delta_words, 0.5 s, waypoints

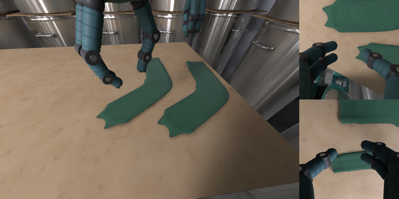R 134 100 445, 0 100 0, 8 0 -100, 39, tips 0 -29 146, 12 27 147, -12 27 147. L -37 96 168, 0 100 0, 77 -1 64, 39, tips 0 28 146, 12 -27 146, -12 -27 147. Base. Head -42 45. Camera 1036, 0 71 71, 100 0 0

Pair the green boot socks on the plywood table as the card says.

R right 71 down 57 near 11 cw 2 close 1t500500500i500500500m500500500 L right 108 down 56 near 7 cw 3 close 1t500500500i500500500m500500500 E501500
